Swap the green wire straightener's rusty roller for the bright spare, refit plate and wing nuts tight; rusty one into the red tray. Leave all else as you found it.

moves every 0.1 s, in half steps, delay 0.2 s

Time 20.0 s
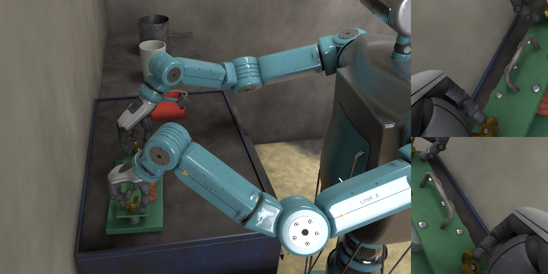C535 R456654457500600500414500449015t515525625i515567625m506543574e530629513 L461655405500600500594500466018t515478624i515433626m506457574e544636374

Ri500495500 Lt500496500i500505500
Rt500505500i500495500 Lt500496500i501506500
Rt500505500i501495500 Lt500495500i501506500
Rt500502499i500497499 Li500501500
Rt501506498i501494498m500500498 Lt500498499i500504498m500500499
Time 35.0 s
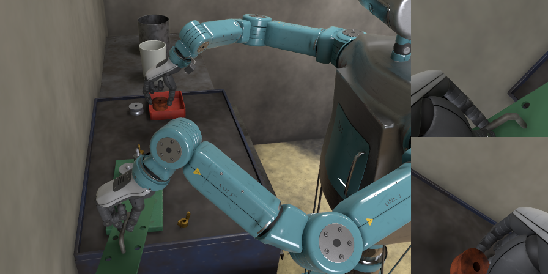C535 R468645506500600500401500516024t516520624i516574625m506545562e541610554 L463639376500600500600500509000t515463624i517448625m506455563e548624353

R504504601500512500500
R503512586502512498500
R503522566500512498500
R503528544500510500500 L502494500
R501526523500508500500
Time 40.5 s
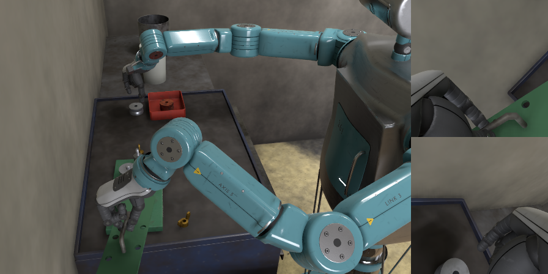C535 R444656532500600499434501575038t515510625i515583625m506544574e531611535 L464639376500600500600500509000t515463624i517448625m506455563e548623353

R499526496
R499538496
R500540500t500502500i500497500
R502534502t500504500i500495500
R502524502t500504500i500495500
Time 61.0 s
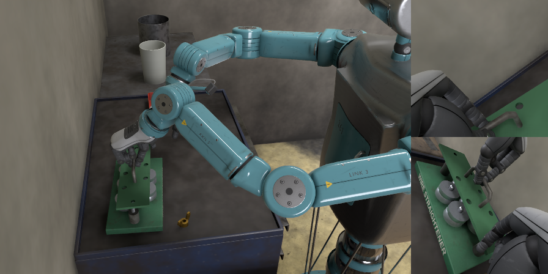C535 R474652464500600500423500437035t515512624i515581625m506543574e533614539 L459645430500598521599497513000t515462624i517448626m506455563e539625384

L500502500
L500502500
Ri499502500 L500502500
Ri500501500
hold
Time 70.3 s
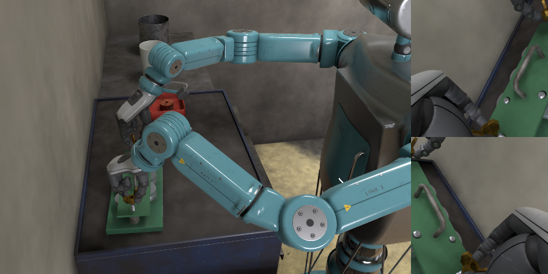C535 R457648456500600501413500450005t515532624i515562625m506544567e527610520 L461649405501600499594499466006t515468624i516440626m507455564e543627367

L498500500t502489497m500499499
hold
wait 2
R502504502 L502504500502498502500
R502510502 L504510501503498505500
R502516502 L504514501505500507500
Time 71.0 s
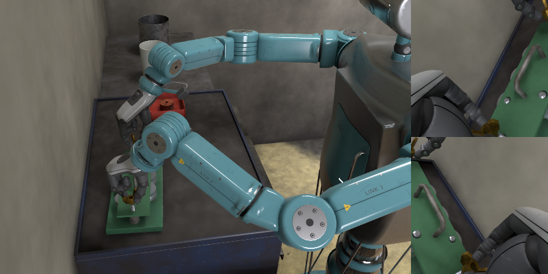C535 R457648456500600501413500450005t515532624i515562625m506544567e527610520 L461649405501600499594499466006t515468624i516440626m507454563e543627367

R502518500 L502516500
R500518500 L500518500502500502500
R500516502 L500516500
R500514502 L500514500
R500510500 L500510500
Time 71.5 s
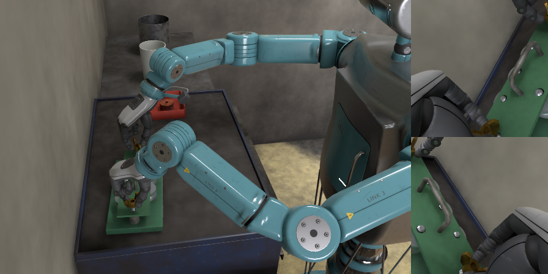C535 R457652457500600501413500450005t515532624i515562625m506544567e527612521 L461652405497600502594504466006t515468624i516440626m507454563e545631365

R500506500
Ri501494499
Ri501495499
Rt501503500
Rt501504500
Rt500502499i500497499 Lt501495499i500505499
Rt500500499i499500500 L500502500500502500500t500501500i500501500
Rt500499500i500501500 Li500499500
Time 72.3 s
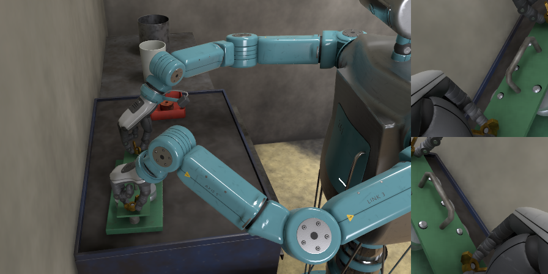C535 R457654457500600501413500450005t515533624i516562625m506544567e528613521 L461654405496600502594504466006t515468624i516440626m507454563e545632365

Rt500498500i500502500 L500502500t500502500i500499500
R500496500t500497500i500502500 L501500504498500498500t500502500i500498500
R500488498498498500500t500497500i500503500 L504498511497498493500t500503500i500497500
R509478504495498503500t500491500i500508500m500500502 L509496514497498493500t500508500i500490499m500502503
R522476515494500507500t500486501i500513500 L520496510t500513500i499486499m500501504
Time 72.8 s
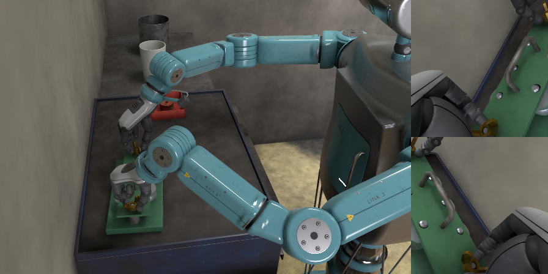C535 R457654457500600501413500450008t515531624i515565626m506544567e528613521 L461654405497600501594503465009t515470624i516438626m507454563e545632365

R540482526493500513500t500482501i500516500m500500502 L531500506501500504500t500517500i499484499m500501507
R556498536488500520500t500485500i500513500m500500506e533514599 L538504502505500515500t500517500i500485500m500500506e534536454
R558516534485500523500i500508500 L546510495509500524500t500510500m500500506
R547530520485500523500 L552514486512500529500m499500504
R529534496487498522500 L545514470512500531500
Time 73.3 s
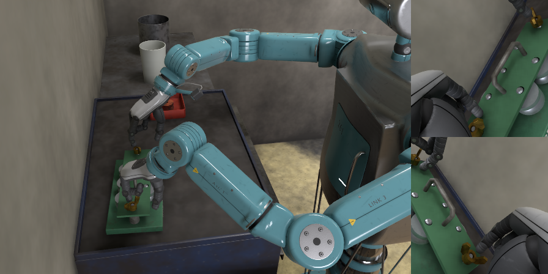C535 R464650462490599495414489450035t515512625i515582626m506544570e531614535 L467654408495600502594505466036t515488624i515419625m507456570e548635362

R513528476488498518500 L529514457511500529500
R495518464491500513500 L508510453508500520500m500500501
R475508462 L485504454504500509500i499504500
R460502474 L464502466i498505500
R450502496 L448502485
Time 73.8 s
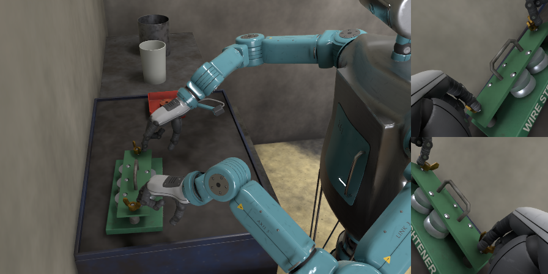C535 R469657460473595484418468452041t515508624i515585626m506544574e537623544 L475657401471595511589531468044t515492624i517411626m506456574e564647347

R453502521i500505499 L451502510
R468502545i499506499 L463500533
R493500554 L485500546i499496499
R518500551i498505500 L506500550
R538500534e524496544 L526500542i500494499
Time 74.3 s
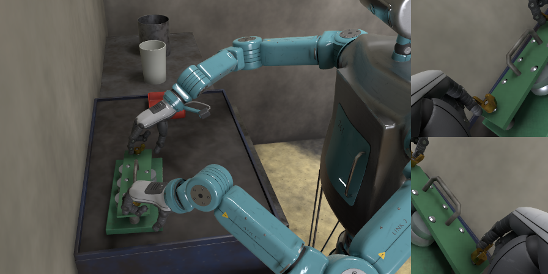C535 R460657460472595483418468452040t515508624i516584625m506544574e535623540 L466657399470595511589532468041t515492624i514418626m506456574e560645351

R549500510e518498530 L543500529
R546500485i499495500 L550500506i502497500
R532502462i500493500 L545500481i503501501
R510502449i502492501 L528502463
R489502445i503494501 L506502452i502506501
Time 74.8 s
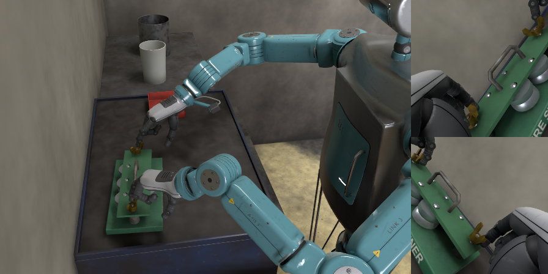C535 R468657465472595483418467453045t515508624i513592625m506544574e539623548 L472657407469595511589533469045t515492624i513410624m506456574e561647352

R464502464i503499501 L483502452i500508501
R451502492 L463502462i499507501
R453502519i501505500 L452502484i498505501
R467502540i500507500 L451502510i498501500
R491500553i500507500 L463500531i498498500
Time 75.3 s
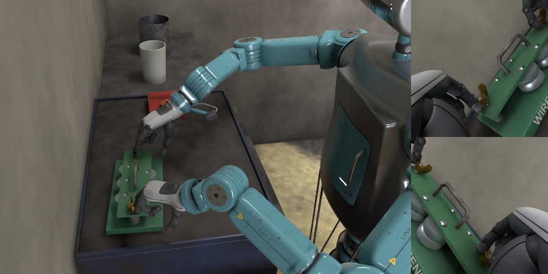C535 R464657457472595483418468453039t515508624i516580626m506544574e535624539 L472657397470595512589532468042t515492624i517416626m506456574e564646346

R516500552i499506499e521492547 L483500545i498496499
R536500536i498503499 L506500550i499494499
R549500512i498499500 L528500542i500493499
R546500485i498496500 L543500527i501494500
R534500464500500500500i499493501 L552500506
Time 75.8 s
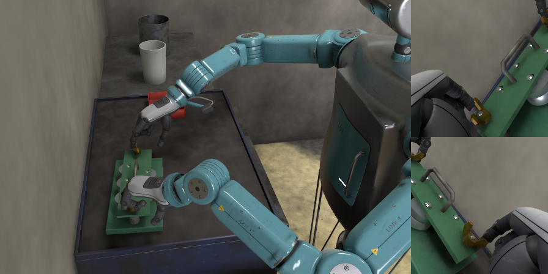C535 R463657466472595483419467452044t515508624i516592625m506544574e538622547 L465658403470595511589532469041t515492624i514418625m506456574e558646353

R512502449i501492501 L545500481i502500500
R489502443i503493501 L528502461i502503500
R465504462i503498501 L506502452i501505501
R451502490 L483500454i500506501
R455500519i502505500 L464500464i499507501
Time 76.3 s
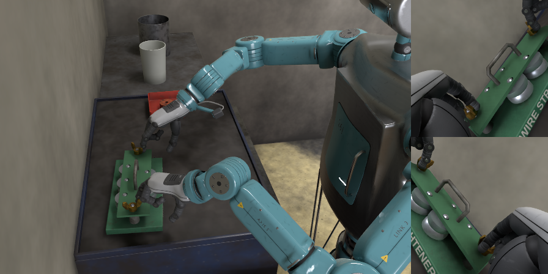C535 R468657459472594483418467453040t515508624i513582625m506544574e536624543 L475658403470595511589532468046t515492624i516408625m506456574e564648349

R467500540i501507500e503484515 L451502482i498504500
R488500551i500508499 L451502508
R514500554 L463500533i498498499
R535500538i498503499 L484500548
R548500514i498499500 L506500550i499495500
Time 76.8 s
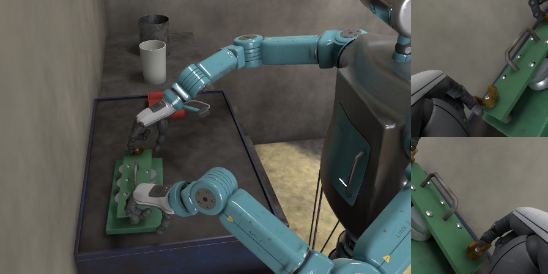C535 R460657462472595483419467452041t515508624i518586626m506544574e535622542 L467658397470595512589532468041t515492624i516419626m506456574e561646349

R546502487i497496500 L529500540i500494500
R534500464i498494501 L543500527i501495500e515510489
R514500450i501492501 L550500504i502498500
R494502442i503493501 L545500479
R468504459i503498501 L527502459i502503500
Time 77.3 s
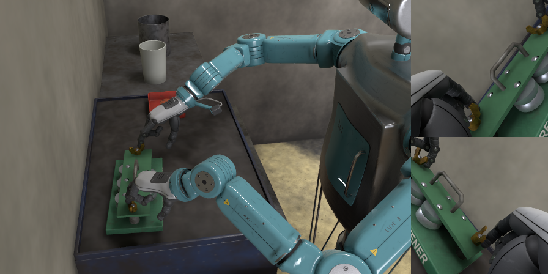C535 R468657465471595484418467454044t515508624i512591624m506544574e538624547 L469658407470595511589532469044t515492624i513412625m506456574e559647353

R452502486 L504502450i501504500
R454500517i502504500 L482502456i500505500
R467500540i500506500 L464502466
R490500551i499507500e514488533 L453500482i498503500
R512502553i498506500 L451500508i497500500
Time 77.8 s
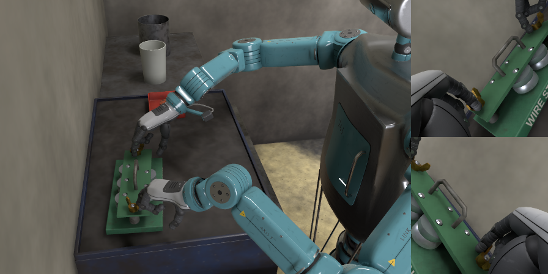C535 R462657458472595483418468452039t515508624i517580626m506544574e534624539 L475658399470595512589532467043t515492624i518413625m506456574e565647346

R533502537i498503499 L463500533
R548502516i498500499 L482500547i498497500
R547502489i498496500 L505500548i500496500
R536500464 L529500540i500495500
R519500455i501492501 L539500528i501495500
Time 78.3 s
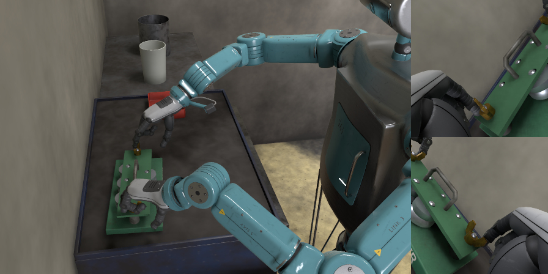C535 R465658466472595483418467452045t515508624i515592625m506544574e539623547 L465658402470595511589532468040t515492624i514418625m506456574e559645352

R506502452i503494501 L541500510i502497501
R491504463 L532502492i502500501
R484500476i503501500 L523502486i502503501
R484500489i502504500 L515502487i501506500
R485502493i502507500 L511500486i501509500
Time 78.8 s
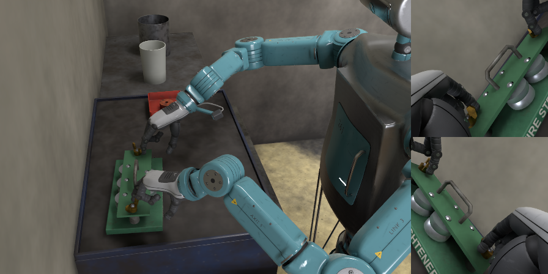C535 R468658458472595484418467453039t515508624i514581626m506544574e536625542 L473658407469595511589533468046t515492624i514408625m506456574e561648351

R491502494i501508500 L506500489i501509500
R495502497i501511500 Li500509500
Ri501513499 Li500510500
Ri500514499 Li499511501
Ri500516499 Li499511501
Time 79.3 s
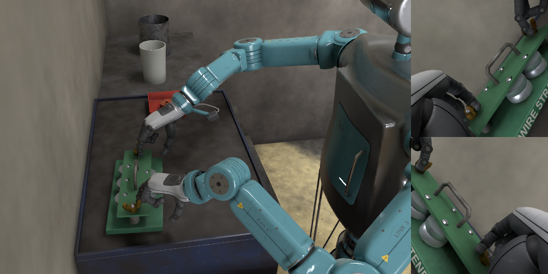C535 R466657457472594483418467453037t515508624i516578626m506544574e535625540 L475658405470595511589532468045t515492624i516409625m506456574e563648349

Ri499516499 Li499512501
Ri499517499 Li500513500
R502500498i499518499 L496502499i500513500
R508498502i499519499 L493500507i500513500
R514488503i499519498 L490490510i500512500
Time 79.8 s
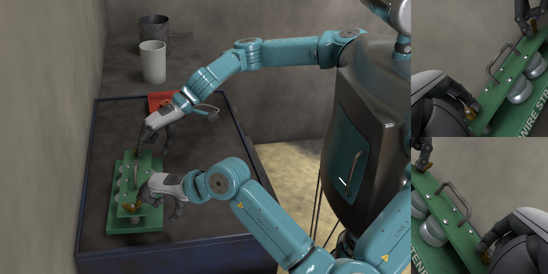C535 R466658457472594483418467452038t515508624i516580625m506544574e535625540 L475658405470595511589532468044t515492624i515411626m506456574e563648349

R515474505 L487476512
R511456506e500472512 L492454509500500502500i500502499
R507440507i499505499e496462509 L500438500i499497500
R513430515i499495501 L517430487i499492500
R526430524i500488501 L536432475i500492500
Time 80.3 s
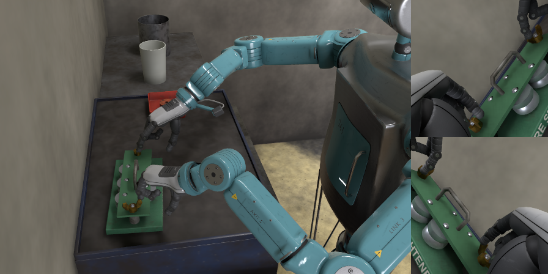C535 R469653458472595483418467452047t515508624i515598624m506544574e536622543 L472653407470595511589532468038t515492624i516424625m506456574e559646352

R530440531i500488501 L543442470i500494500
R530452531 L540452473
R524466523 L531468480
R515478515 L521480486
R509488508 L512490492
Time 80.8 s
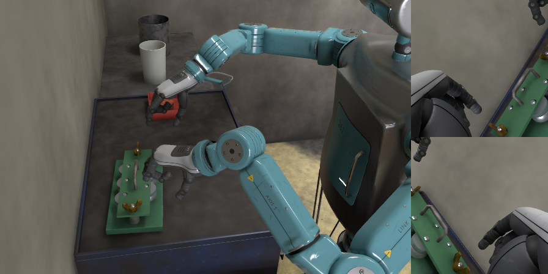C535 R475637464472594483418467452042t515508624i515587625m506544574e538614549 L480637401469594511589533468042t515492624i515415625m506456574e560639346

L503496496
hold
hold
hold
hold
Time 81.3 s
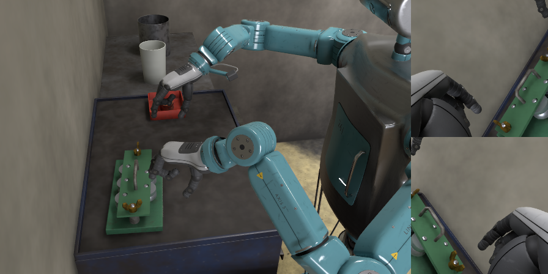C535 R477634466472595483418468452042t515508624i515586625m506544574e539613551 L483634399469595511589533468042t515492624i515415625m506456574e561638344

hold
hold
hold
hold
hold
